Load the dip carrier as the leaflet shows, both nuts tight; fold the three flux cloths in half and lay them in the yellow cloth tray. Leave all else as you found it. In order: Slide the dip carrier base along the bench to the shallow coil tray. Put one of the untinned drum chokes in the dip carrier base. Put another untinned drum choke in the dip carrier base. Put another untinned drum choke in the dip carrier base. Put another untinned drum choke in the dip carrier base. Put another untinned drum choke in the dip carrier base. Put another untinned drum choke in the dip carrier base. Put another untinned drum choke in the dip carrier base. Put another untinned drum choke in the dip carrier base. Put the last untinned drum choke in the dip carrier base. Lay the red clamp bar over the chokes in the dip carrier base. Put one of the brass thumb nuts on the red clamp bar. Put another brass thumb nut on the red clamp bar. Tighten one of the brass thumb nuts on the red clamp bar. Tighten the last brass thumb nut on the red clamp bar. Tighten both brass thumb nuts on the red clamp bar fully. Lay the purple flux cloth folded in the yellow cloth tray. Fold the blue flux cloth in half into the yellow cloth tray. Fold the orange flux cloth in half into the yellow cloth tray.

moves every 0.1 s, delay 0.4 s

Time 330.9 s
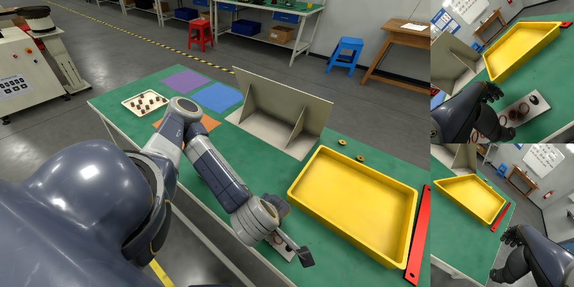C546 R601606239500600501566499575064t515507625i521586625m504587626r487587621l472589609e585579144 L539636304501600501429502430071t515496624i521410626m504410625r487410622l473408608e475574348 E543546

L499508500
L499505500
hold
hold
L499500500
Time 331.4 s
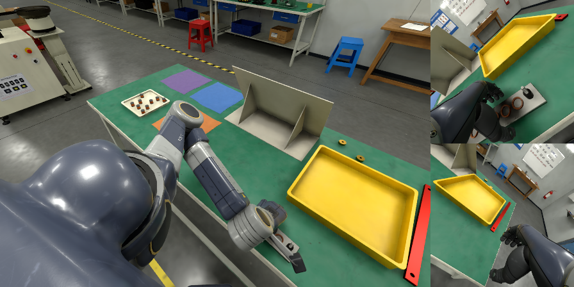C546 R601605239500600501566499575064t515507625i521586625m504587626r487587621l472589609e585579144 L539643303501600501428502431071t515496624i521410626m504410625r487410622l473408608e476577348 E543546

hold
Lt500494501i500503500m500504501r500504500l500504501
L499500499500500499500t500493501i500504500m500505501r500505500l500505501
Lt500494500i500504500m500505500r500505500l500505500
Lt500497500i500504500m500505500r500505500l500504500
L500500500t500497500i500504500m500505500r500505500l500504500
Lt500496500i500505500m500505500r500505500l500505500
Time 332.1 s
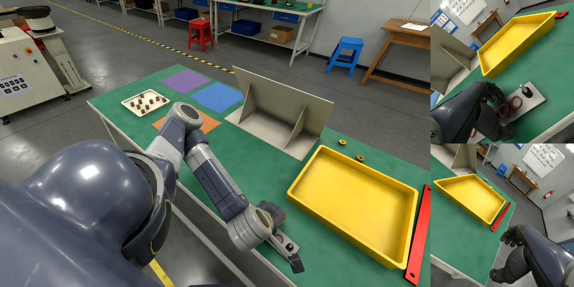C546 R601605239500600501566499575064t515507625i521586625m504587626r487587621l472589609e585579144 L539645303501600501428502431066t515493624i521412626m504412625r487412622l473411609e475578348 E543546

Lt500496500i500505500m500505500r500505500l500505500
Lt500496500i500505500m500500499r500505500l500504500
Lt500500499i501500500m500501500r500501500l500503500
Lt501485498i500506499m500505499r500502500
Lt502471494i500514498m500509498r500503499
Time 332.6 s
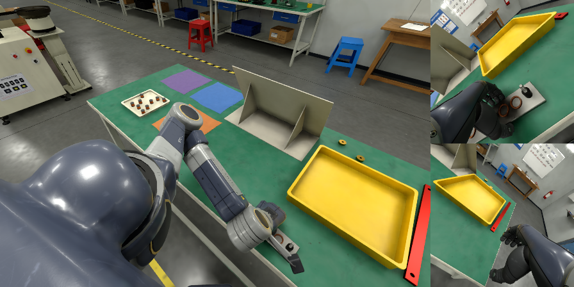C546 R601605239500600501566499575064t515507625i521586625m504587626r487587621l472589609e585579144 L539645303502600501428502431055t515489625i521418626m504419626r487419622l473419609e475578347 E543546

Lt503461490i499520496m500512497r500505499
Lt503463490r500506499
Lt503462489i499522496m500514497l500503500
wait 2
Lm501514497
hold
L497499501
L494499503500499500500
L491500506e492494502
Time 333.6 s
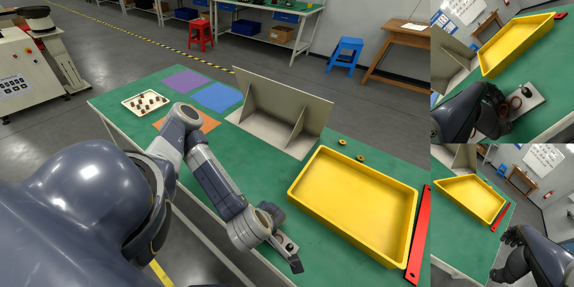C546 R601605239500600501566499575064t515507625i521586625m504587626r487587621l472589609e585579144 L539645303502600501427502431050t515485624i521421625m504420625r487421621l473425609e475578348 E543546

L487500509501498500500e488492503
R498499500 L482500512e482491503
L478500515500497501500e477489503
L477500517500496501500t498463489i499523495m499515496e475488503
L477504517t499469490i499517496m499512497r500504500
L477506516501497502500t498471491i499519496m499513497r500504500
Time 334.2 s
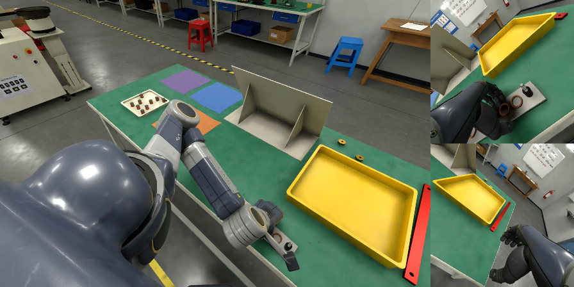C546 R601606239500600501566499575064t515507625i521586625m504587626r487587621l472589609e584579144 L537645305503600501427503431050t518485624i522420626m505420626r487421621l473425609e472576349 E543546

L477506516
L476506516500497503500r500504500
L475506516500497503500e478486498
L474506516500497502500e479485496
L474506515500496503500i498523495r500498501
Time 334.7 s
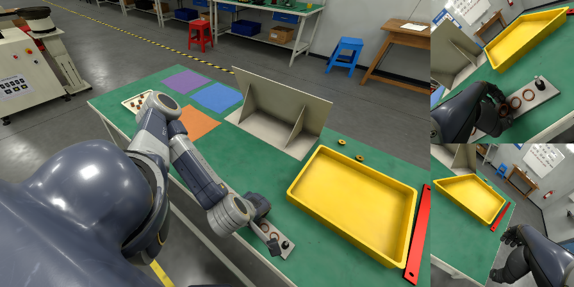C546 R601606239500600501566499575064t515507625i521586625m504587626r487587621l472589609e584579145 L529643311504600501429504429039t522475623i522422626m505419626r487427621l473425609e460571350 E543546

L474506515500496503500
L473506515t497476490r500504499
L473506514
L474506514499496503500
L474506514r500497501
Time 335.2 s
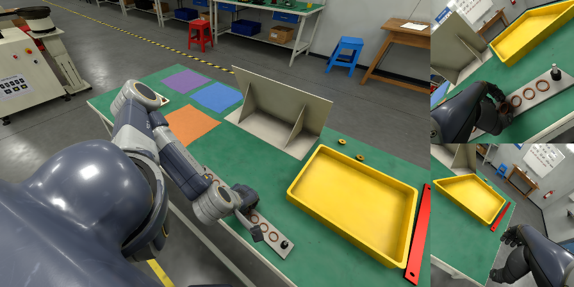C546 R601605239500600501566499575064t515507625i521586625m504587626r487587621l472589609e584579145 L521642317504600502431504428039t522472623i522420626m506416626r488429621l473425609e447562348 E543546

L473506516500497503500
L473506518m498519496r499504499e471491485
L474506517r499504499e469496482
L475506516e470497481
L475505516e478492483
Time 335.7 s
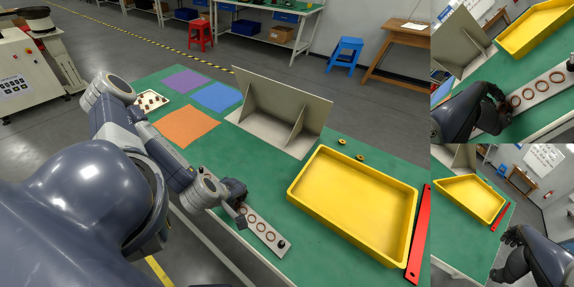C546 R601605239500600501566499575064t515507625i521586625m504587626r487587621l472589609e584579144 L513643323504600502431504427039t521471623i522419626m506415626r489428621l473425609e435555344 E543546

L475505517
L473505518
L473505518
L475505517
L477505515r500502500
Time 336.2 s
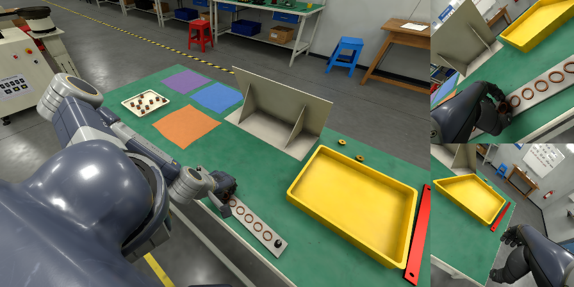C546 R601606239500600501566499575064t515507625i521586625m504587626r487587621l472589609e584579144 L505643330504600502431504428039t521471622i522419626m506415626r488428621l473425609e421552335 E543546

L479505513
L481505512
L482505512
hold
hold
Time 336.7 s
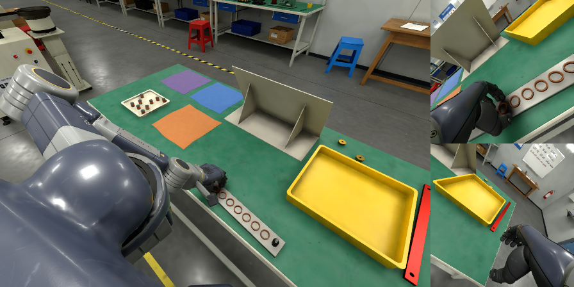C546 R601606239500600501566499575064t515507625i521586625m504587626r487587621l472589609e584579144 L497643337504600502431504427039t521471623i522419626m506415626r488430620l473425609e415545328 E543546

hold
hold
Lt497476492i499522495m499515497
L492504505499496503500t496489499i499511500m499508500r499494502l499493500
L492503505t495514504i499490502m499490501r499480503l499481498
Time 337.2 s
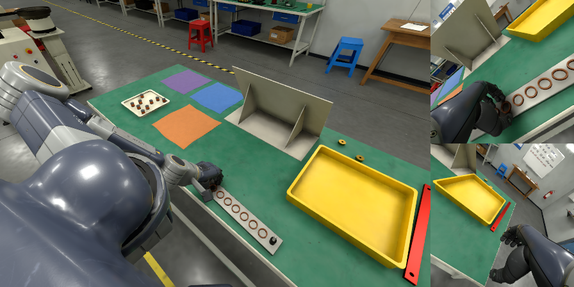C546 R601606239500600501566499575064t515507625i521586625m504587626r487587621l472589609e585579145 L494643339503600502431504427039t521473623i522420626m505417626r488429621l473425609e413543326 E543546

L492503504500497503500t494537500i499476499m499482501r500474503l499473494
Lt495541498i499475497m499480500r500473499l500479493
Lt497531495i499479494m500484498r500482497
Lt499511498i500492498m500492499l501497498
Lt500502500i500498500m500497499r500496499l500497498
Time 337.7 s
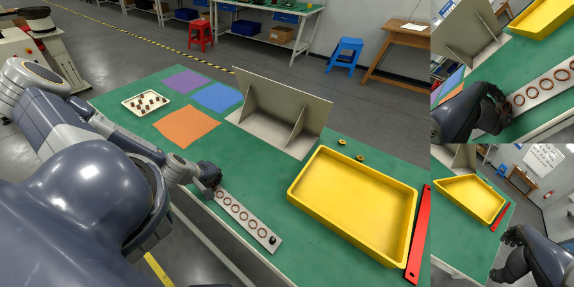C546 R601606239500600501566499575064t515507625i521586625m504587626r487587621l472589609e585579145 L493643340502600502433502426039t520473624i522421627m505416626r487422623l472417609e415541327 E543546

hold
hold
hold
hold
hold
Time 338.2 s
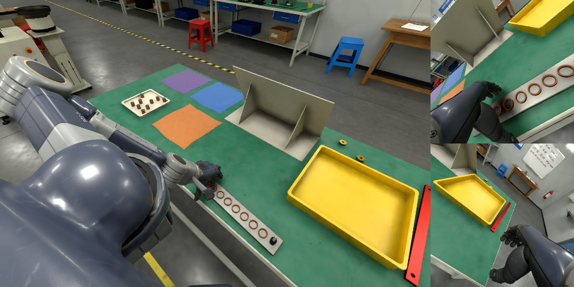C546 R601605239500600501566499575064t515507625i521586625m504587626r487587621l472589609e585579144 L492644340500600502434501425096t515514622i521392623m504394626r487394621l473399604e416541327 E543546

Le489511492
Le482520486
Le481524483
Le484525483
L500498499e487517486
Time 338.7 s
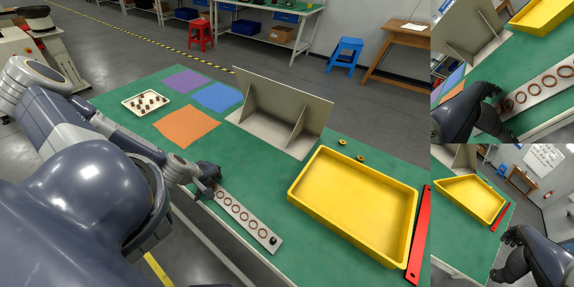C546 R601605239500600500566499575064t515507625i521586625m504587626r487587621l472589609e585579144 L492644340500600502434501425096t515513623i521394624m504394625r487393621l473399604e416541327 E543546

L500493499e495505492
L501488498e500492498
L501483498e502482500
L502478498500501499500e504474499
L503471497
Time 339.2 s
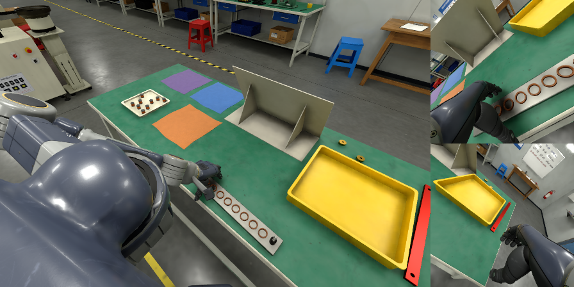C546 R601605239501600501566499575064t515507625i521586625m504587626r487587621l472589609e585579144 L493643340500600501434501425096t515513623i521394624m504394625r487393621l473399604e407552319 E543546

L503470497500499499500e503471493
L503476498500496499500e498487492
L502484498500492499500e500497498
L501492499500487500500e504505508
L501497500500483500500e506515515
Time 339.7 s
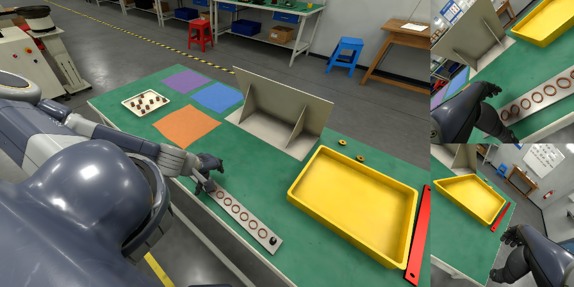C546 R601606239500600500566499575064t515507625i521586625m504587626r487587621l472589609e585579144 L494631339501600502434502425096t515513623i521394624m504394625r487393621l473399604e408541317 E543546

L502499500500482500500
L501499500500482500500
L501499500500482500500
L501499500500483500500
L502498500500483500500e519515522
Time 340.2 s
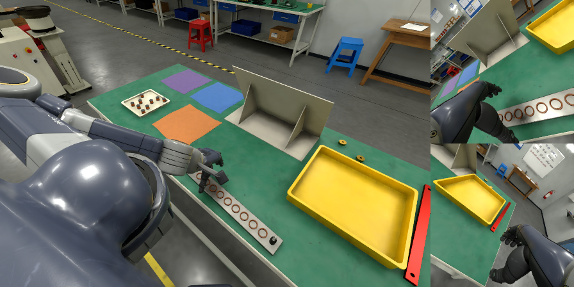C546 R601605239501600501566499575064t515507625i521586625m504587626r487587621l472589609e585579144 L495625339501600502452502412096t515513623i521394624m504394625r487393621l473398604e409541319 E543546

L501498500499482500500
L501499500499482501500
L501499499500483501500
L501499499500483500500e524513517
L501499500500482500500
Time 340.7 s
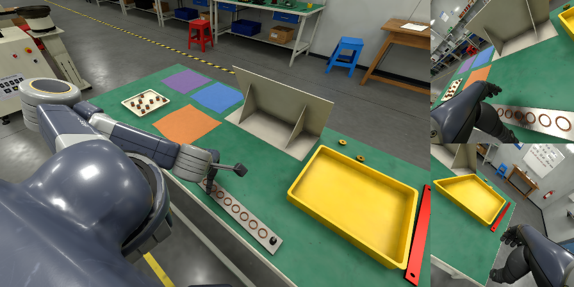C546 R601605239500600501566499575064t515507625i521586625m504587626r487587621l472589609e585579144 L496624339501600501485502401096t515513623i521394624m504394625r487393621l473398604e417551330 E543546

L501499500500482501500e524512515
L501499500500483501500e526502514
L501499500500483500500e525495512
L501498500500482500500e523493511
L501498500499482500500e522492509
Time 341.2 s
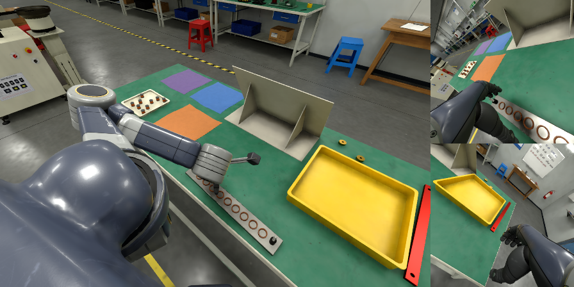C546 R601605239501600501566499575064t515507625i521586625m504587626r487587621l472589609e585579144 L497624339501600501519501402096t515513623i521394624m504394625r487393621l472398603e429560339 E543546

L501499500499483500500e520489507
L501499500500483500500e519490506
L501499500500483500500e517491505
L501499499500485500500e515489504
L501498500500489500500e513487502
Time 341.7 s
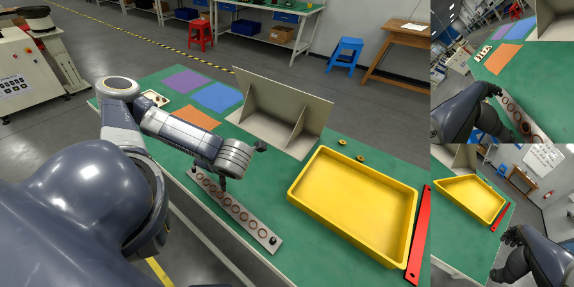C546 R601606239500600501566499575064t515507625i521586625m504587626r487587621l472589609e585579144 L498624340500600500551500414096t515513623i521394624m504394625r487393621l472398603e442558346 E543546

L500499500499492500500e507490501
L499499500500494500500e504492501
hold
hold
L500500499
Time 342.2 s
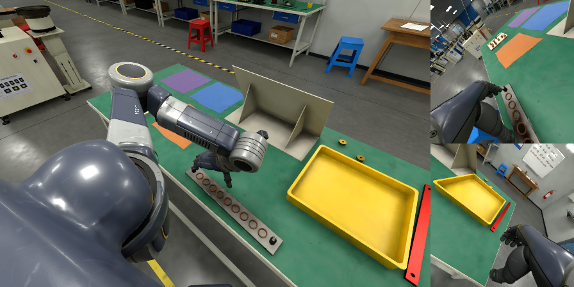C546 R601605239500600501566499575064t515507625i521586625m504587626r487587621l472589609e585579144 L498623340500600500572500430096t515513623i521394624m504394625r487393621l472397603e450552348 E543546

L501500498 B500501500
L502500496 B500503500
L503500495 B501506500
L504500493 B501509500
L506500492 B502512500
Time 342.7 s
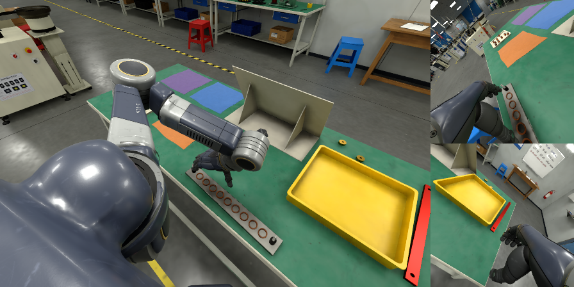C546 R601605239500600501566499575064t515507625i521586625m504587626r487587621l472589609e585579144 L499623340500600500574500433096t515513623i521394624m504394625r487393621l472397603e452550348 E543546

L507500491 B502513500
L507500489 B502514501
L508499488 B502514501
L508499488e515502502 B502514500
L508500489e515500502 B501513500
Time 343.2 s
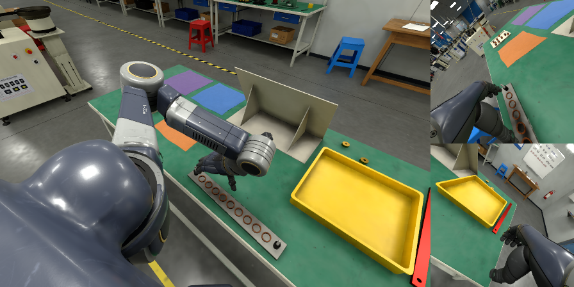C546 R601605239500600501566499575064t515507625i521586625m504587626r487587621l472589609e585579144 L502623336500600500574500433096t515513623i521394624m504394625r487393621l472397603e456552349 E543546

L507500490 B501512500
L506500491 B502511500
L505500493 B502509500
L503500496 B501506500
L501499497
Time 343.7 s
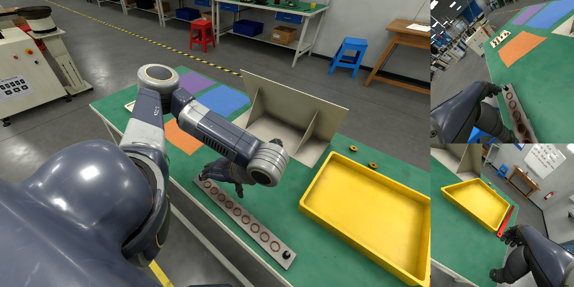C546 R601606239500600500566499575064t515507625i521586625m504587626r487587621l472589609e585579143 L506623330500600500574500433096t515513623i521394624m504394625r487393621l472397603e465554350 E543546

hold
L500499498
hold
hold
hold
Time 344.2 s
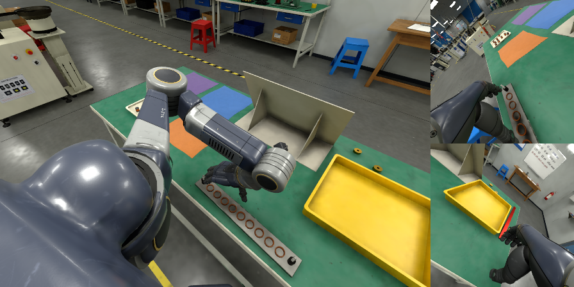C546 R601606239501600500566499575064t515507625i521586625m504587626r487587621l472589609e585579144 L508623327500600500574500433096t515513623i521394624m504394625r487393621l472397603e469556350 E543546

L498502501e500496500
L497504501e499494500
L496507502e499492500
L495509504e498491500
L494512505e500491499
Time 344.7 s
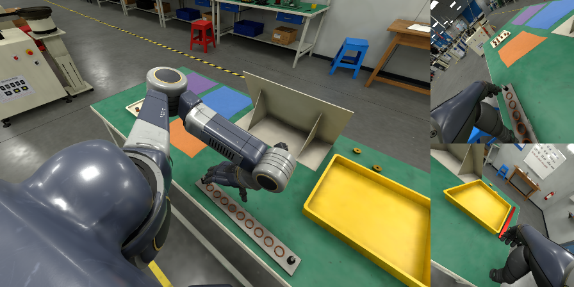C546 R601606239500600501566499575064t515507625i521586625m504587626r487587621l472589609e585579144 L508624328500600500574500433096t515513623i521394624m504394625r487393621l472397603e469556350 E543546

L493515506e500491499
L493515507e497495500
L493515506e495501501
L494515505
L495515504500501500500
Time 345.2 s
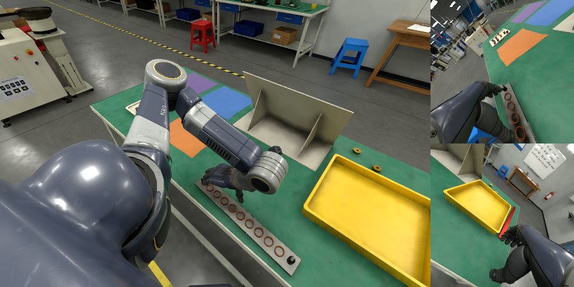C546 R601606239500600501566499575064t515507625i521586625m504587626r487587621l472589609e585579144 L506629330500600500574500433096t515513623i521394624m504394625r487393621l472397603e469552350 E543546

L497514502
L498512501e496515501
L499509500
L499506500
L500503499
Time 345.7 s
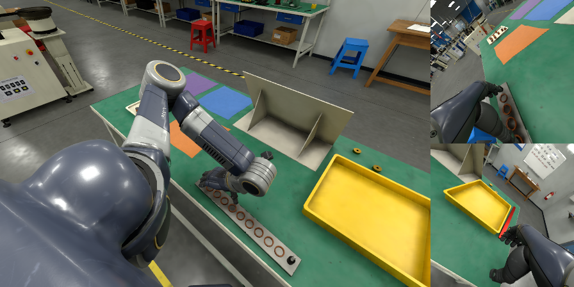C546 R601606239500600501566499575064t515507625i521586625m504587626r487587621l472589609e585580144 L503638333500600500574500432096t515513623i521394624m504394625r487393621l472397603e467553350 E543546

hold
hold
hold
L497499501
L496499503
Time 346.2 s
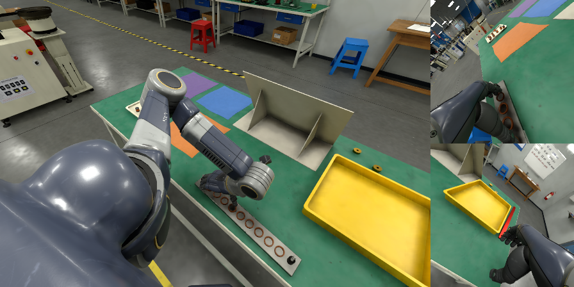C546 R601606239500600501566499575064t515507625i521586625m504587626r487587621l472589609e585579144 L503641333500600500574500432096t515513623i521394624m504394625r487393621l472397603e467557351 E543546

L494500504
L493500505500500499500
L491499506m500499500
L488500508
L486501510m500492499
L485501512i499494498m501488498
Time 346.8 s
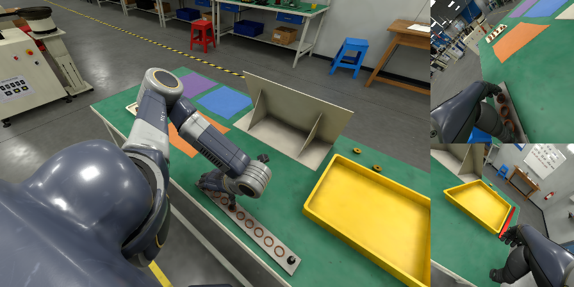C546 R601606239500600501566499575064t515507625i521586625m504587626r487587621l472589609e585579144 L502641334500600500574500432096t515513623i521394624m504396626r487393621l472397603e465557351 E543546

L484502513i498490497m502484498e485490498
L482502514i497486495m503481497
L481502515i497482494m503480497
L481501514i494476492m504487497
L485500509i495485494m502502500
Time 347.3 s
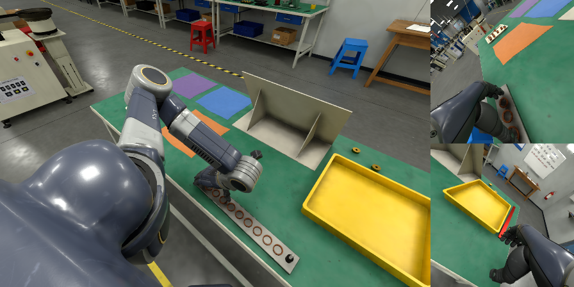C546 R601606239500600501566499575064t515507625i521586625m504587626r487587621l472589609e584579145 L497641338501600500573499432092t515513623i524405627m501406627r487393621l472397603e458555351 E543546

L489499507i500499499m501508501e483502496
L491499507i502506503m500508502e481504496
L490500507m499505501e484505495
L489500508
L489500508
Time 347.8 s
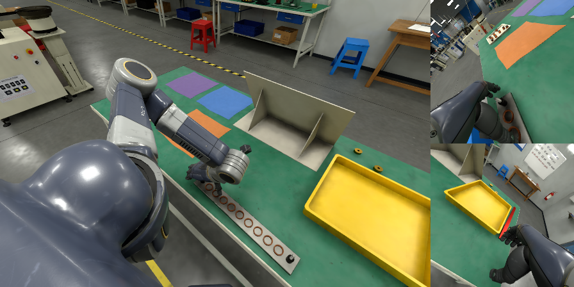C546 R601605239501600500566499575064t515507625i521586625m504587626r487587621l472589609e585579144 L491641343501600500574500432096t515512623i519387621m505387624r487393621l472397603e451550348 E543546

L489499507
L489499507e486501494
L489499508e483504493
L489500508e484504493
L489500507e489500494
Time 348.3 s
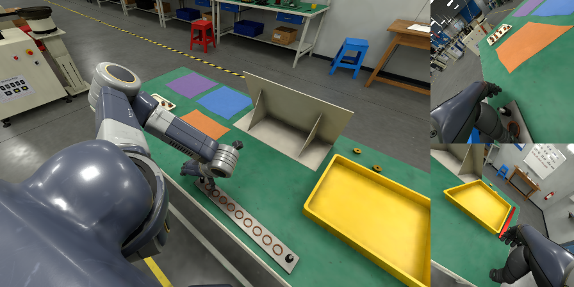C546 R601606239500600501566499575064t515507625i521586625m504587626r487587621l472589609e585580144 L485642348501600500574499432096t515513623i521394624m504394625r487393621l472397603e442551345 E543546

L489500507e489498494
L489500507e490496494
L489499507
L490499508t500497501
L490500508t501493502
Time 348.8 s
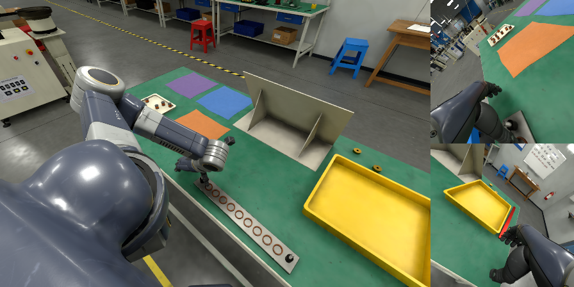C546 R601606239500600500566499575064t515507625i521586625m504587626r487587621l472589609e585580144 L479642352501600500574500433096t515513623i521394624m504394625r487393621l472397603e434552342 E543546

L491500508t502489504
L492500508t504489504
Lt507491503
Lt508492503
Lt509496502
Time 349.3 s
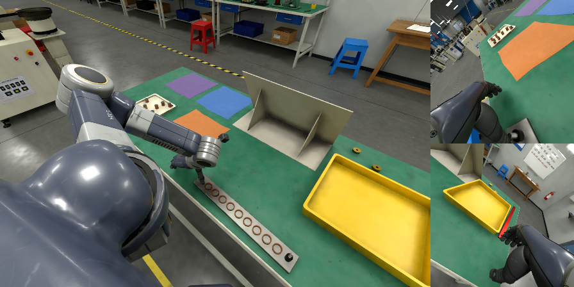C546 R601606239500600501566499575064t515507625i521586625m504587626r487587621l472589609e585579145 L474641355500600500573500432096t511517621i521394624m504394625r487393621l472397603e429550340 E543546

Lt508500500
Lt509501500
Lt509503499
hold
Lt509504499
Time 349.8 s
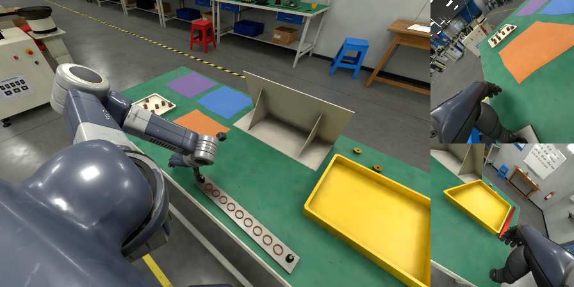C546 R601605239500600501566499575064t515507625i521586625m504587626r487587621l472589609e585579144 L473641356500600500573500432096t512506624i521394624m504394625r487393621l472397603e428549338 E543546

Lt510504499
Lt510504499
Lt511503499
Lt510502499
Lt510502499
Lt508502499
Lt505502500
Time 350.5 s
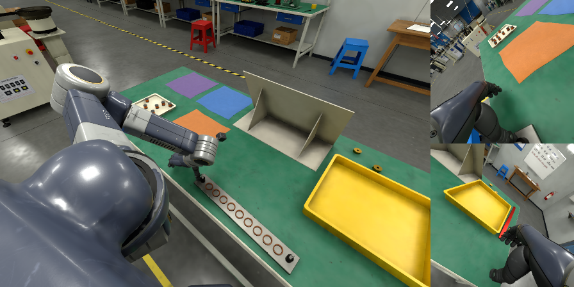C546 R601605239501600501566499575064t515507625i521586625m504587626r487587621l472589609e585579144 L473641356500600500573500432096t515507624i521394624m504394625r487393621l472397603e428549338 E543546

Lt506502499
Lt499502499
Lt501502499
Lt495501499
L500499499500499500500t496501499
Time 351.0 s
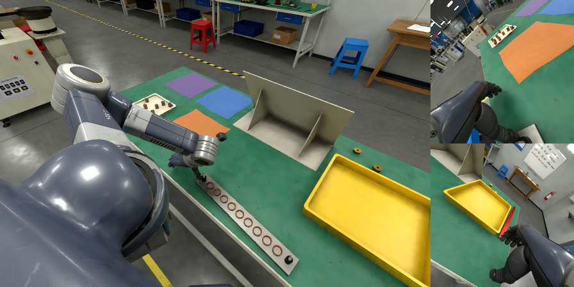C546 R601605239501600500566499575064t515507625i521586625m504587626r487587621l472589609e585579144 L473641357500600500573500432096t519507624i521394624m504394625r487393621l472397603e428549338 E543546

L499497500t498502500
L498494501t500504500
L497490502t500504500
L498486502500499500500t499502500
L500482500t501502500e500488497
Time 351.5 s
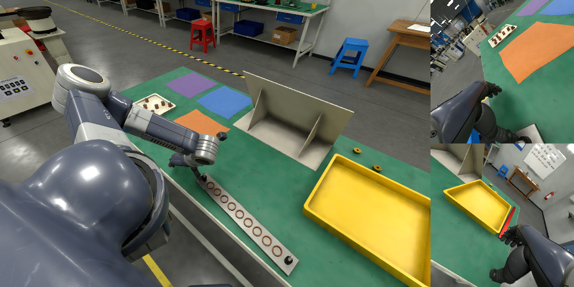C546 R601605239500600501566499575064t515507625i521586625m504587626r487587621l472589609e585579144 L473641357500600500574500433096t515508622i521394624m504394625r487393621l472397603e428549338 E543546

L502480498e503485498
L506482496t501500500
L509486493t499500500
L512491490
L516495489
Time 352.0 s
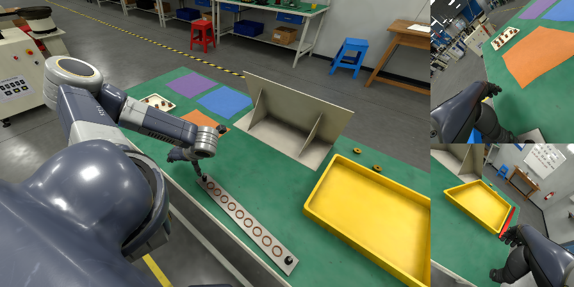C546 R601606239500600500566499575064t515507625i521586625m504587626r487587621l472589609e585579144 L473634358500600500575500434096t515512623i521394624m504394625r487393621l472397603e427545337 E543546

L517497487
L517497487
L515497489e518502509
L512497491
L508498493
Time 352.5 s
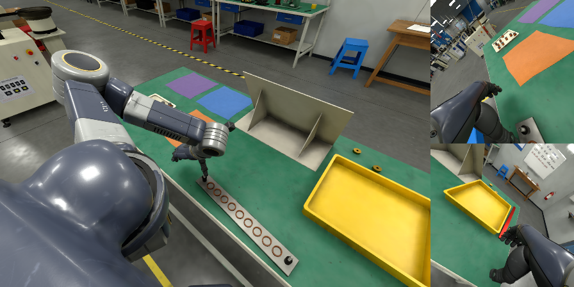C546 R601606239500600501566499575064t515507625i521586625m504587626r487587621l472589609e585580144 L480629353500600500575500433096t515512623i521394624m504394625r487393621l472397603e431543339 E543546

L506499495500500500500
L503499497
hold
hold
hold
